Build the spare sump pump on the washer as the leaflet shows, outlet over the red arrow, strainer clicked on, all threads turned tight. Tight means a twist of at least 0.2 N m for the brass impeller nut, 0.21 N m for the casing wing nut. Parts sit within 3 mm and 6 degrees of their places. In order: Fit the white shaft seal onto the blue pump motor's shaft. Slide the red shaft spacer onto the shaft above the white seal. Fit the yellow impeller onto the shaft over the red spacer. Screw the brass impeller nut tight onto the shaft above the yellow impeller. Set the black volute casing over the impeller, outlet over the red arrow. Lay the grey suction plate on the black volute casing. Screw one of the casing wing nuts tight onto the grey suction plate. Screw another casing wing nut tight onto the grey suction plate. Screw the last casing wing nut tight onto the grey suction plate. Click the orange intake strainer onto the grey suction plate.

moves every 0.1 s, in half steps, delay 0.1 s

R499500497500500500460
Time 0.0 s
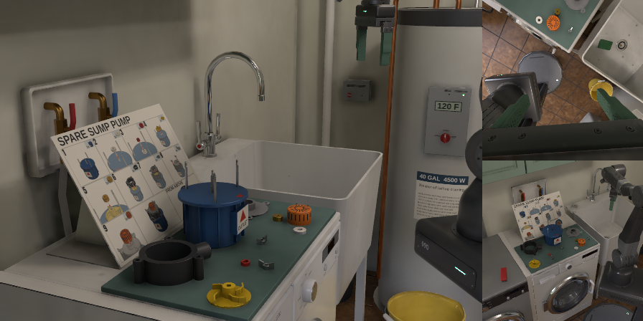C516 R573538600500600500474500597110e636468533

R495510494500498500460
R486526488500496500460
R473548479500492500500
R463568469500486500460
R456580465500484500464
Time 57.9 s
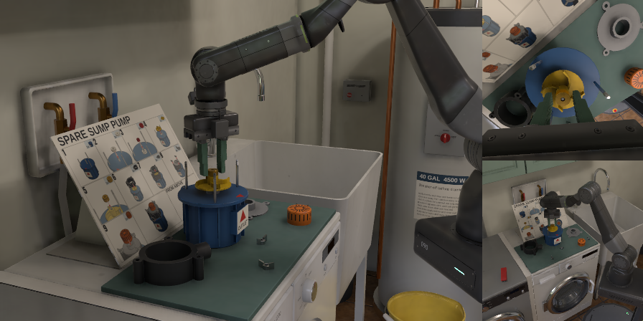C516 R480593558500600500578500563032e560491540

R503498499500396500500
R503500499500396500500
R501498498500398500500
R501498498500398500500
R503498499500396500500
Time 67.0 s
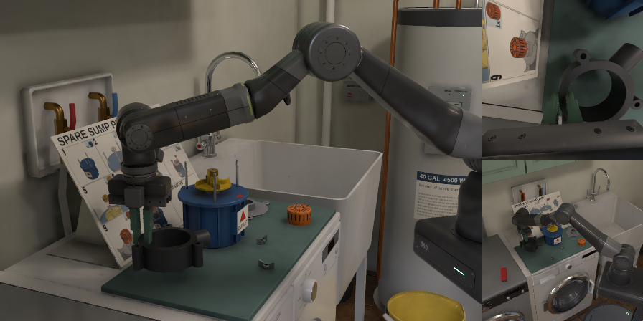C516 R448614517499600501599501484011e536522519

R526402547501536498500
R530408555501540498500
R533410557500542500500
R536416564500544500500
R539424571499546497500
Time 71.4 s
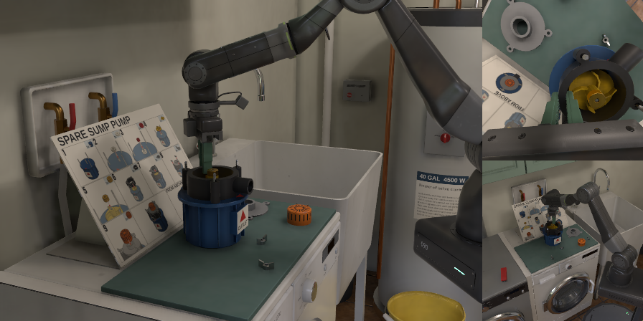C516 R476596570500600500537500407011e555496546

hold
hold
hold
hold
R503496499
R503476499
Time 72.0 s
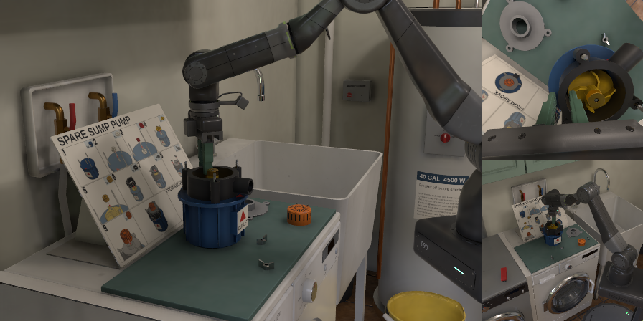C516 R476596569500600500537500407021e556496546

R505454503500500500540
R518440523500500500540
R534442546500500500522
R550464569
R559494580
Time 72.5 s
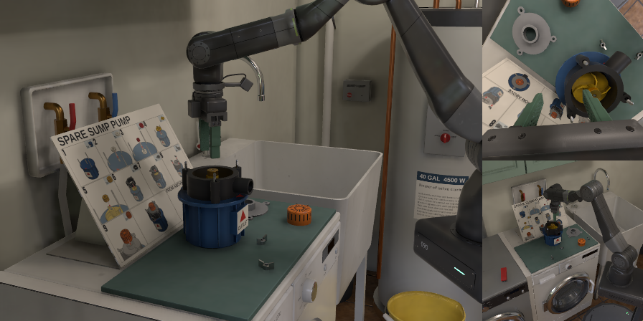C516 R479585575500600500537500407064e561491548

R559522583
R554544576
R544568560
R534586546
R527594535
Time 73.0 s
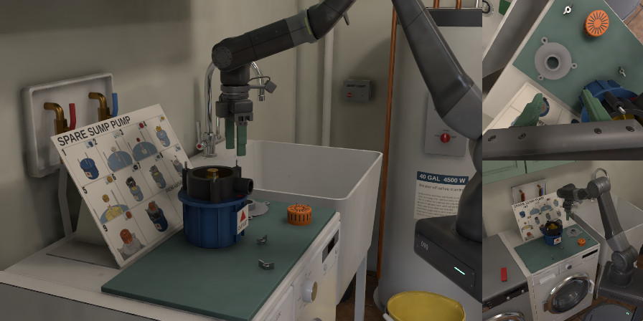C516 R493593595500600499537499407064e565489557

R524594532
R518576523
R514552515
R508524506
R504506501
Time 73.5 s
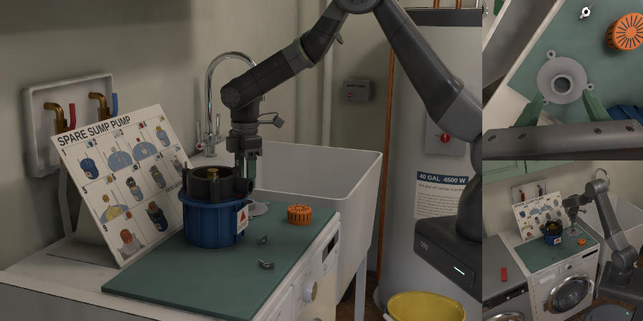C516 R498615603500600500537500407064e558497564

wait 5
R501498498
hold
hold
R501516498
R501536498
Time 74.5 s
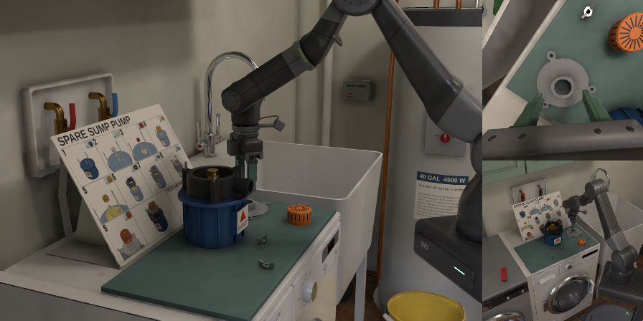C516 R498616603500600500537500407064e558497565

R501544498
R501542498
R501536498
R504530498
R503516499
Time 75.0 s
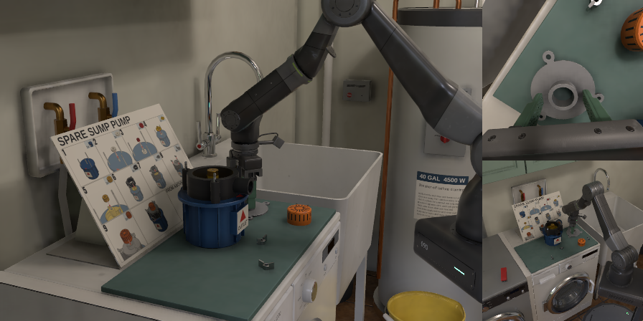C516 R498628603500600500537500407064e553503566

hold
hold
R501496498500500500460
R501498498500500500460
R502498497500500500460
R504498498502500501460
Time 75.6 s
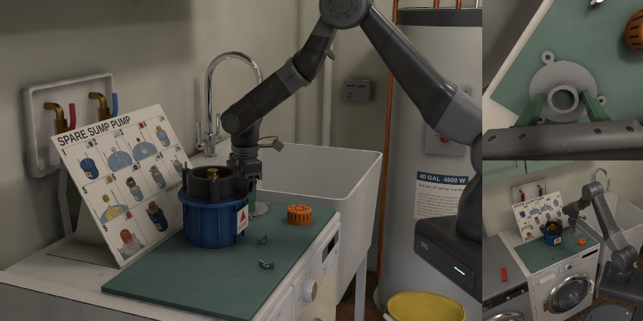C516 R498629603500600500537500407054e552504567

R503498499502500501490
R503498499500500500490
R503498499500500500490
hold
hold
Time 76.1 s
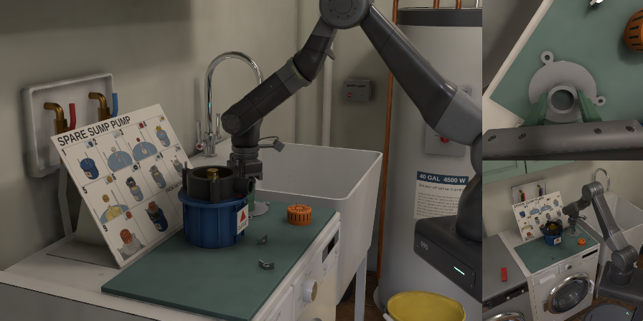C516 R498629603500600500537500407046e552504567

R501498498
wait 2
R501476498
R501452496
R500426490
R497408483
R493396478
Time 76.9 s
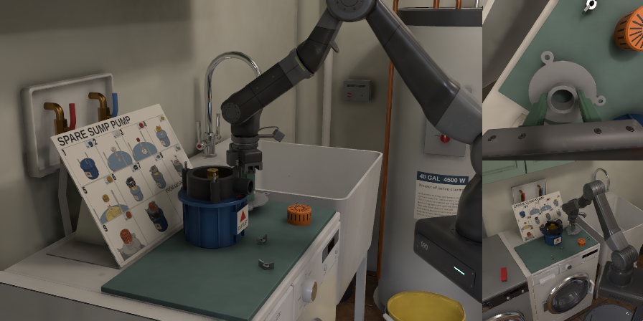C516 R498620602500600500537500407046e556499564

R493396475
R494398477
R492400473
R485408458
R478422441
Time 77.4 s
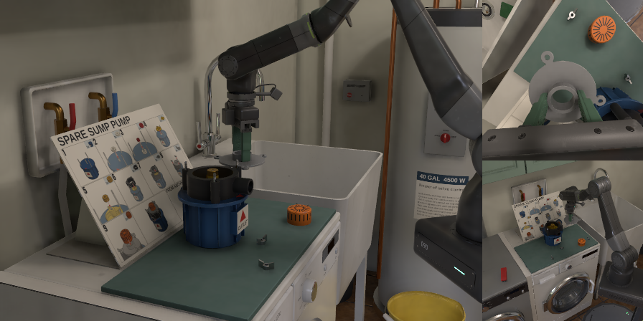C516 R496593596500600500537500407046e567488557

R472448422
R467472411
R464488404
R465496403
R468500410
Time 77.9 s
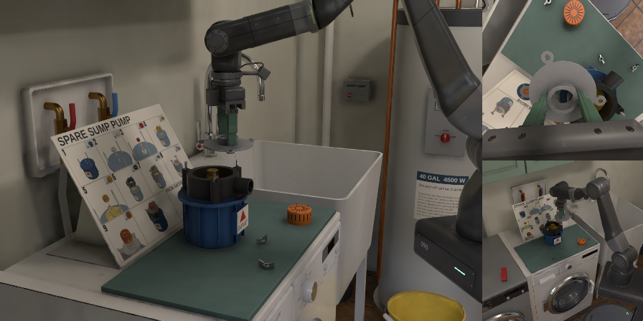C516 R487581575500600501537501407046e568486547

R472500422
R482508449
R493516475
R498512492
hold
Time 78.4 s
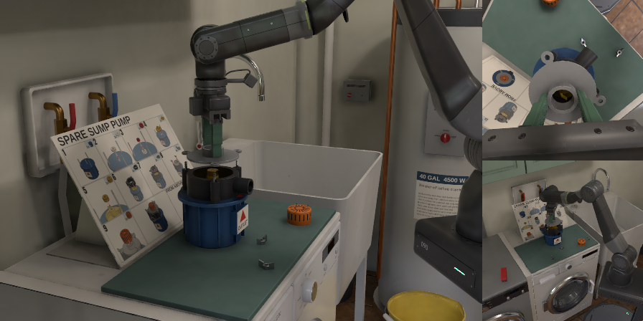C516 R480583558500600500537500407046e564488540

hold
R503498499
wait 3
R504498501
hold
R503498499
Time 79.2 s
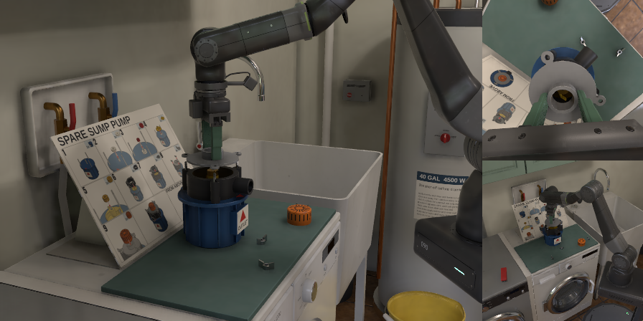C516 R480584558500600500537500407046e564488540

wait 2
R501504498
R501512498
R501514498
R503512499
R503514499
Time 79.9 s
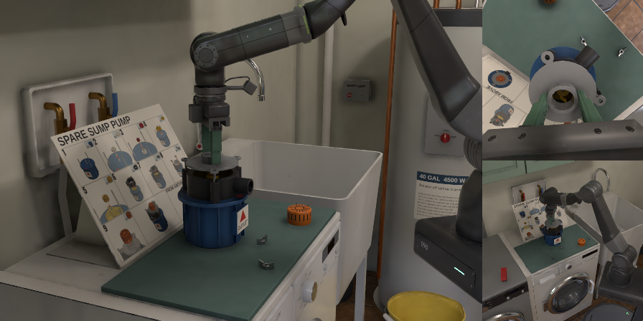C516 R480587558500600500537500407046e563489540

R503518499
R503518499
R503512499
R501504498
R501500498
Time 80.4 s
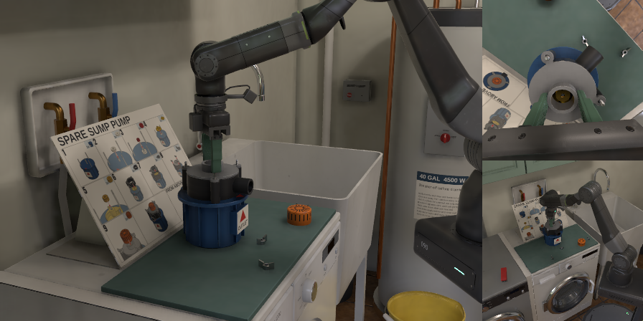C516 R480591558500600500537500407046e562490540

hold
hold
R503500499500500500515
hold
hold
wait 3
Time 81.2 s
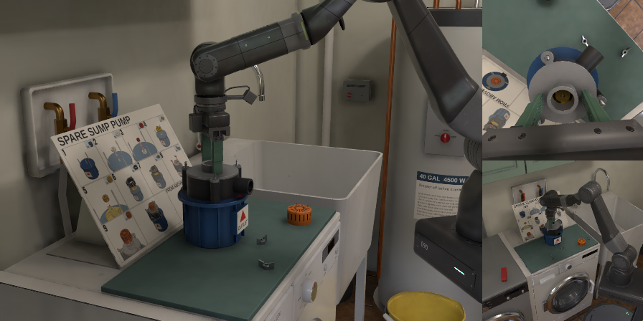C516 R480591558500600500537500407061e561491540

R503486499
R504468501500498500500
R520458514500482500470
R547462535500456500500
R567476551500434500500
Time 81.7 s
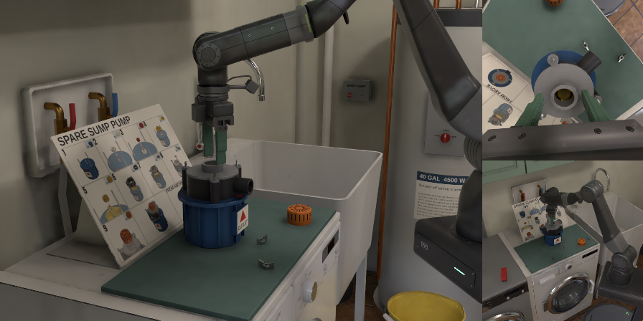C516 R483585560500600500546500411061e564488541

R575496560500420500500
R576518562500416500500
R574534559501416498500
R570546553501416498500
R568552552500416500500
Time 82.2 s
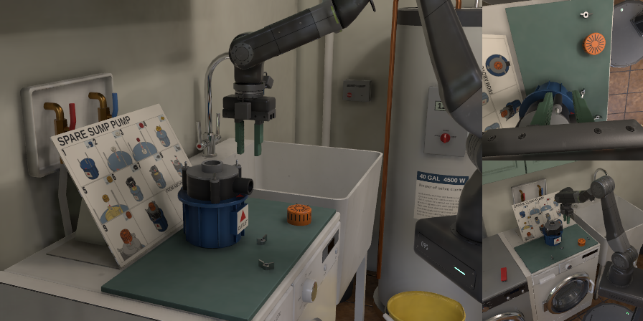C516 R502588576500600500594500467031e576481547

R566556553500418500500
R566556553502418501500
R567558551502416501500
R567556551501416498500
R565556550501418498500
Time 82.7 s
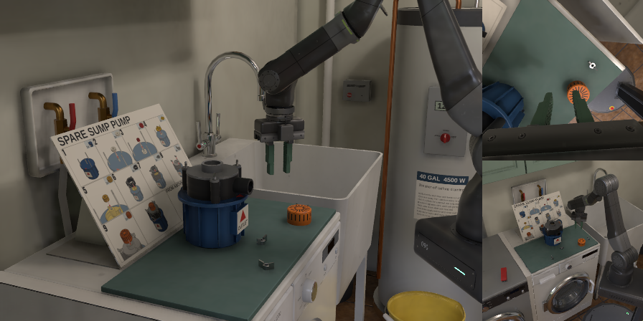C516 R520604591500600500590500543031e577481554

R563556549502420501500
R555548543502430501500
R542534531501448498500
R525520517501468498500
R511506505
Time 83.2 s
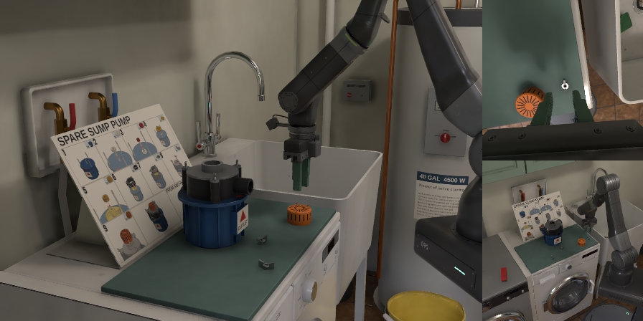C516 R534617602500600500548500588031e575484564

hold
hold
hold
R501518498
R503538499
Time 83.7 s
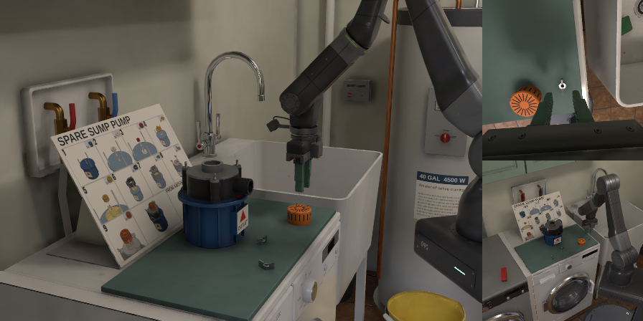C516 R534618603500600500546500589031e575485564

R503546499
R501542498
R501536498
R501530498
R503516499
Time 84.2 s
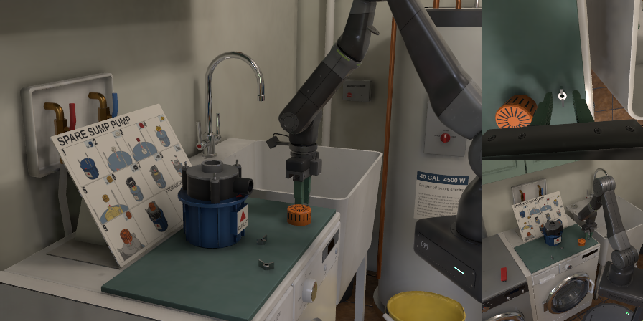C516 R534629603500600500546500589031e568490568

R503504499
hold
R502498497500500500468
hold
R501498498
hold
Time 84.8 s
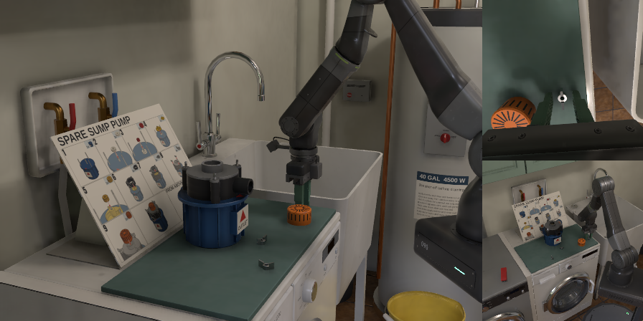C516 R534631603500600500546500589025e566492569

hold
hold
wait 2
R498478496
R492454490
R475434476
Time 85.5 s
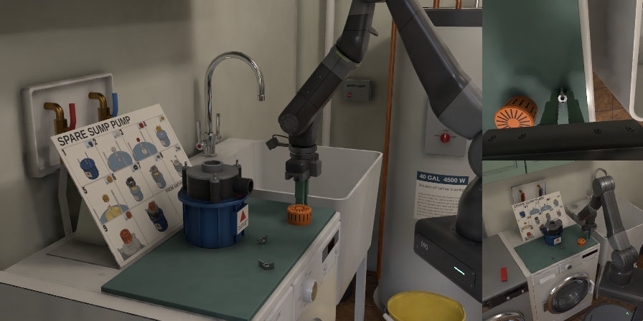C516 R533628602500600500546500589013e567491568

R459424461
R448422452
R445424450
R442424450
R442422450
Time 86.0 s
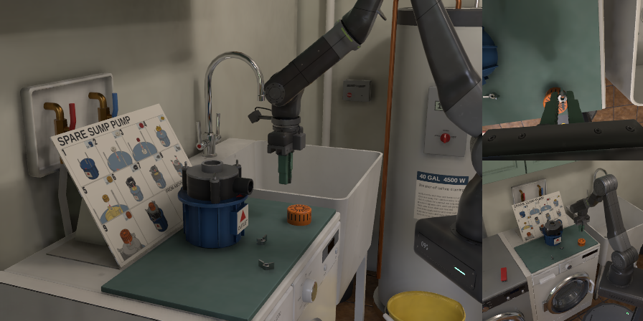C516 R521607591500600500546499589013e575483557

R445422450
R445424450
R445426450
R443432448
R438452445
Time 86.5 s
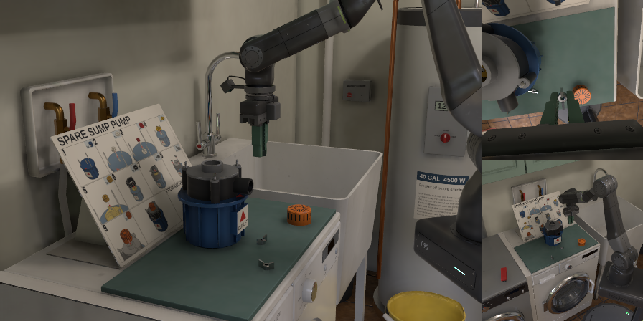C516 R505587578501600500546499589013e578480549

R440478446
R459502461
R480514479
R496512492
R501504498
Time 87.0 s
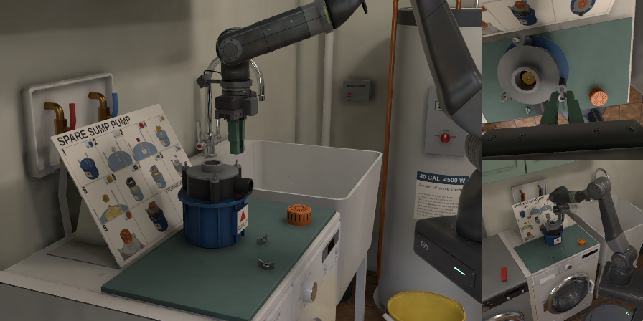C516 R493585568501600500546500589013e572483544

hold
hold
R504506498
R504512498
R504512498
R503508499
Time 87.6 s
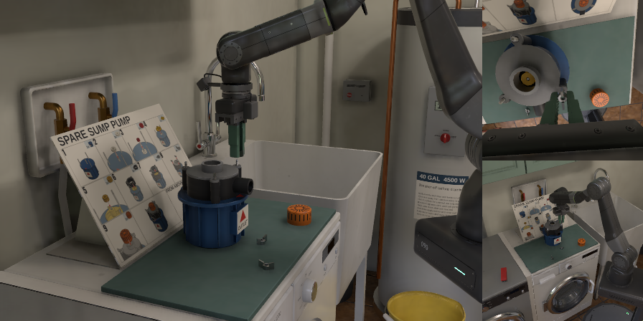C516 R494586568501600500546500589013e572483544

R503506499
R503508499
R501510498
R501510498500508500500
R503506499500548500500
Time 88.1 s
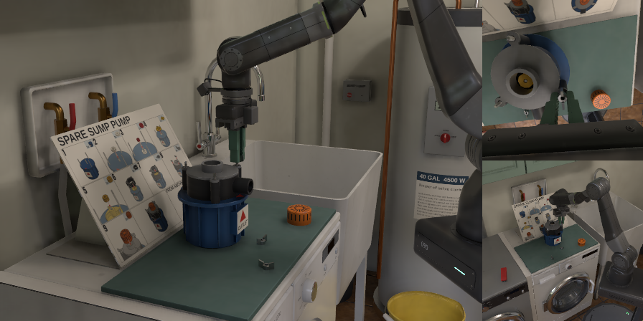C516 R494589568500600500546500589013e571484544

R501500498501592503500
R501500498502612501500
R501500498500608500500
R503500499499566502500
R503500499499524502500
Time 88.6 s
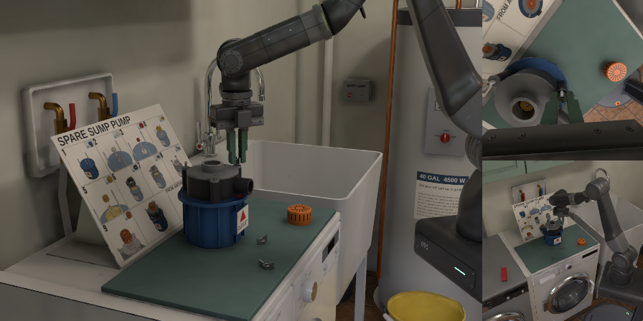C516 R494590568500600500595499532013e570484544

R503500499500504500500
hold
R503500499500500500519
hold
hold
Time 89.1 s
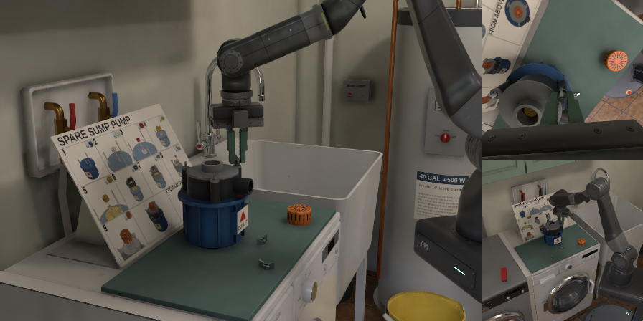C516 R494590568500600500598500521013e570484544

hold
R503496502500498500500
R507490517500494500500
R511484530500490500500
R517488531500488500500
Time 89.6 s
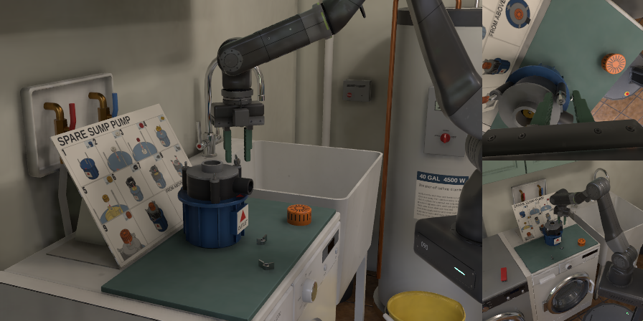C516 R494589570500600500597500524032e571484545

R520494524500486500500
R524498512500486500500
R529498501502488501500
R530498489502488501500
R528498478500486500500
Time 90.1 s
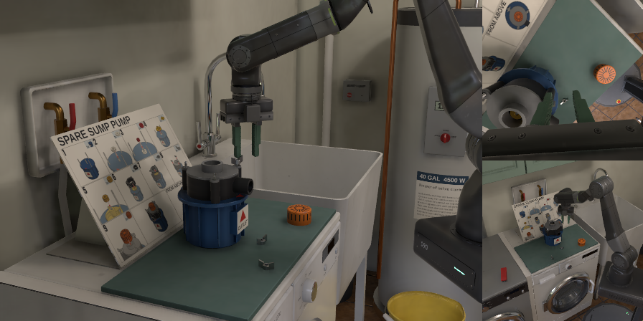C516 R500588574500600500593500536032e574482547

R518500471498486499500
R510500465500486500500
R498500467500488500500
R488498475500488500500
R477498487500488500500
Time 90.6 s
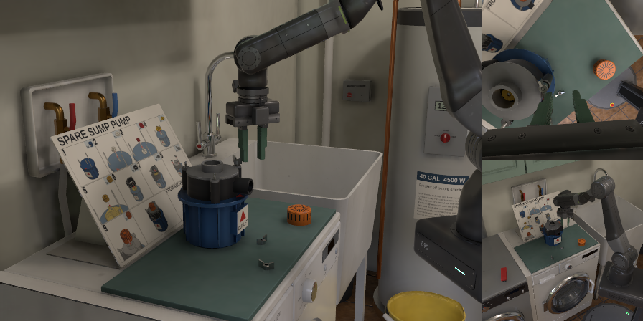C516 R502588567500600500588500547031e577480544

R472498495500486500500
R471498507500486500500
R474498521500488500500
R478500531499488502500
R486500534499486502500
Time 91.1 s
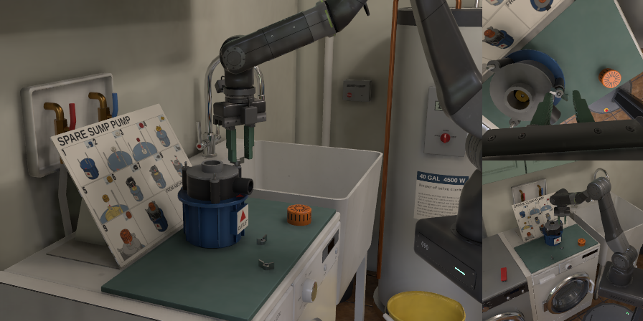C516 R495588568501600500582499557032e572483544

R499498533500488500500
R509498528502488501500
R518498520502488501500
R526498511500488500500
R532498500500488500500
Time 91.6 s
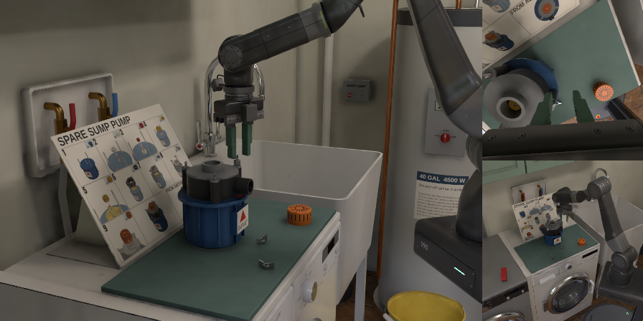C516 R495588576500600500574500567032e571484548

R532498488500486500500
R528498478501486498500
R523500470501488498500
R510498468500488500500
R498498472500486500500
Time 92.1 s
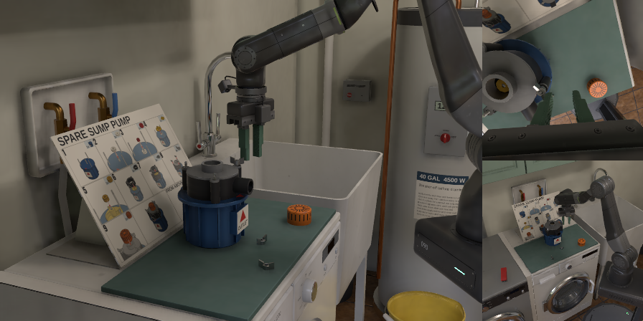C516 R502589572500600500566500575032e576481546

R486500478500486500500
R477500484500488500500
R469498496500488500500
R467498506499486502500
R469500517499486502500
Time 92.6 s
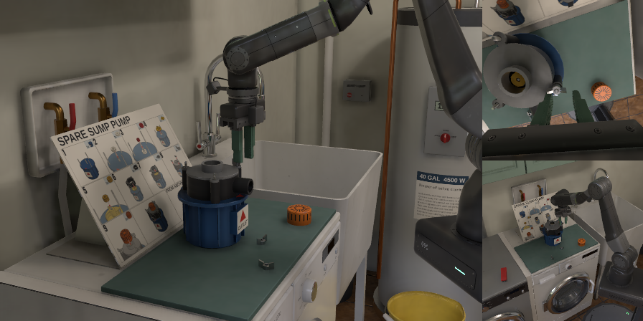C516 R496588568501600501556499583032e573483544

R475498526499488502500
R485498529500488500500
R498498528500488500500
R510498524500488500500
R522500520502488501500
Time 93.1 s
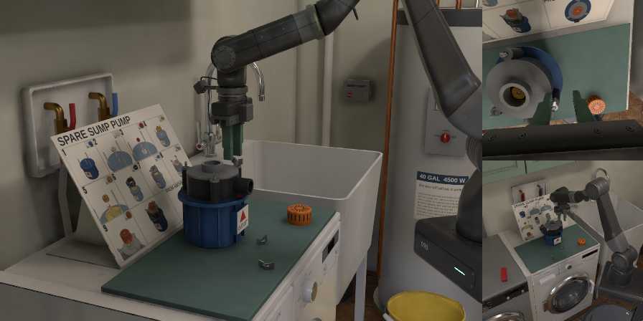C516 R491589574500600500546500589032e568486547

R531500512502488501500
R534498500500486500500
R532498488501486498500
R531498480501488498500
R521498473500488500500
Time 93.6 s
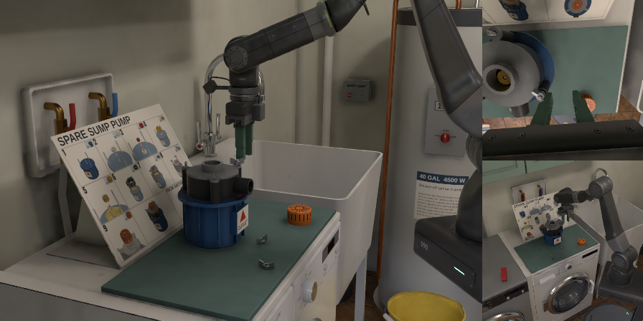C516 R498589576500600500535500594032e573483548

R509498472500486500500
R495500475500486500500
R485500475498488499500
R474498482498488499500
R467498492500486500500
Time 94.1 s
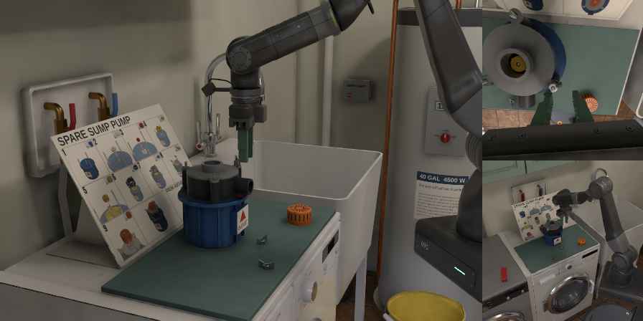C516 R498589570500600500523500597031e574482545

R463500504499486502500
R466500513499488502500
R476500520500488500500
R486498524502488501500
R500498524502488501500
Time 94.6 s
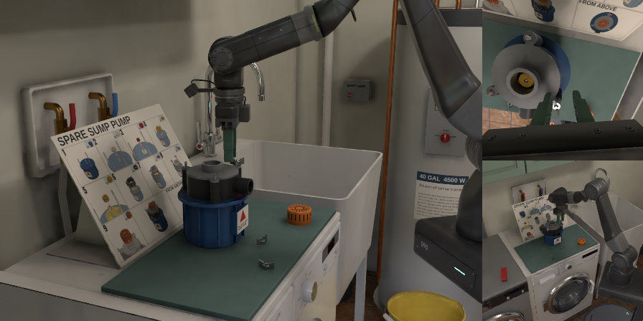C516 R489589572501600500511500599032e567486546

R512496525500488500500
R525498520500488500500
R532498513500486500500
R536498501500486500500
R535498492500488500500
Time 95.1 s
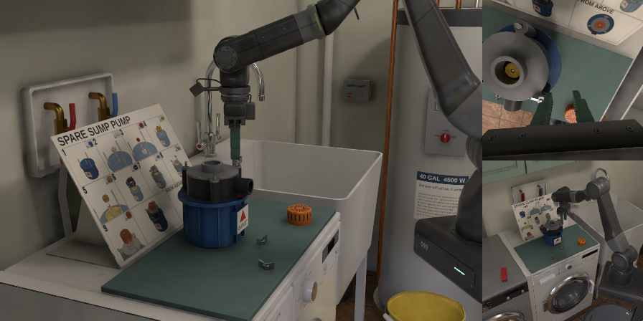C516 R493589577500600500499500600032e569485548

R527498482502488501500
R517500475500486500500
R505500472500486500500
R495498472500488500500
R479498474500488500500
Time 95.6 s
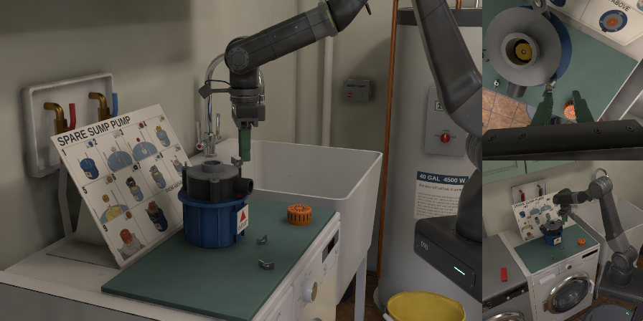C516 R497589572500600500487500599031e573483546

R469500478500488500500
R478506482500492500500
R497512486
R507508493
hold
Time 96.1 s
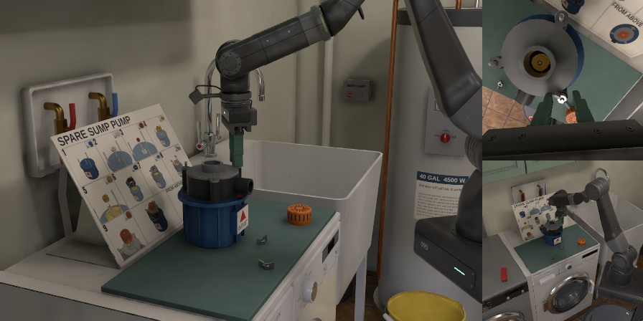C516 R493591568500600501480500598032e570485544

hold
hold
R503498499500500500468
hold
hold
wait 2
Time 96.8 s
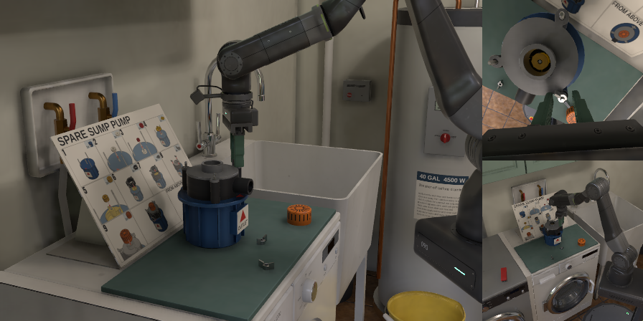C516 R494591568500600500480500598019e570485544

hold
R501498498500508500500
R501498498500546500500
R501498498499588502500
R501498498499608502500
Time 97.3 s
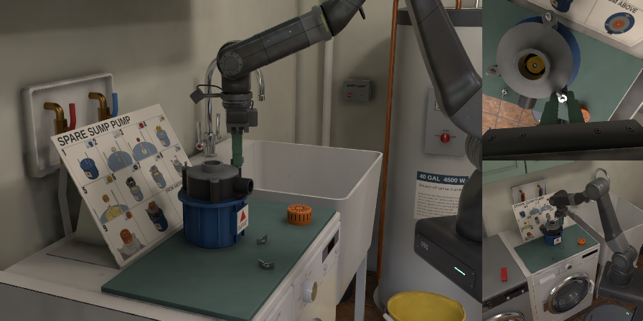C516 R494591568500600500504500600014e570485544

R503498499500610500500
R502498501500610500500
R502498501500610500500
R502498501502612501500
R502498501502608501500
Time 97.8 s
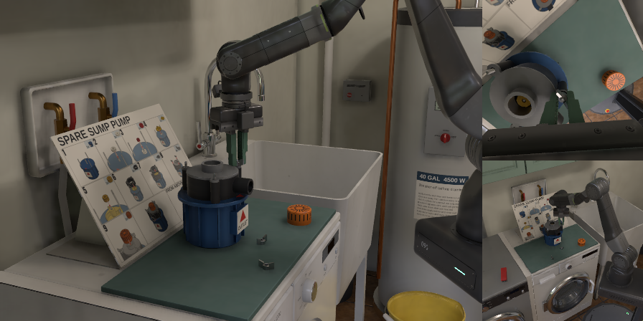C516 R494591568500600500588500548014e570485544

R502498501502588501500
R502498501502568501500
R503498499502560501500
R503498499500554500500
R503498499500534500500
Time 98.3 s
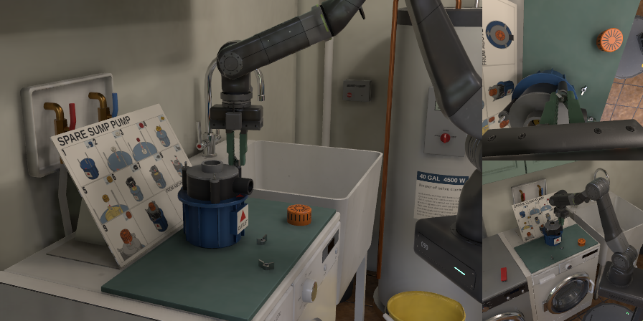C516 R494591568500600500598500479014e570485544

R503498499500514500500
hold
hold
R502498501500504500525
hold
hold
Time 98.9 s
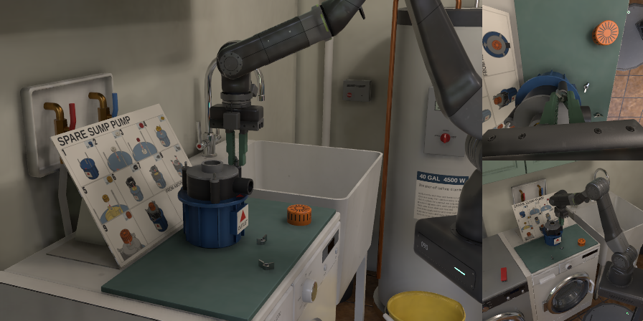C516 R494591568500600500595500470014e570485544

hold
hold
hold
R502486497500498500500
R503464495500496500500
